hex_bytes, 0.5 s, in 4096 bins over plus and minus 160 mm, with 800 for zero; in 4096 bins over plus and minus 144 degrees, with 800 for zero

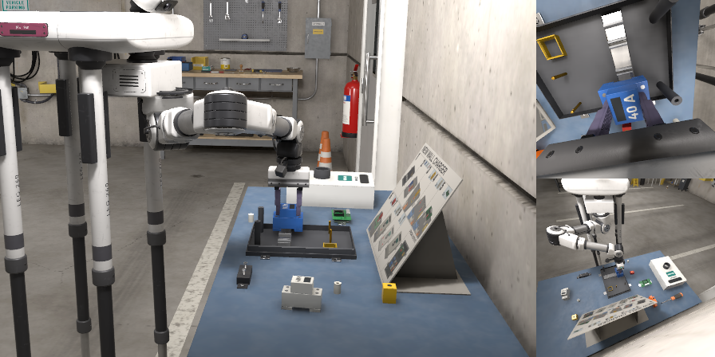R 63 505 1651, 0 100 1, -100 0 6, 44. Base. Camera 584, 0 24 97, 100 -1 0

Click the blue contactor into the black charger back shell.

81380384C8077ED804B4A804802800
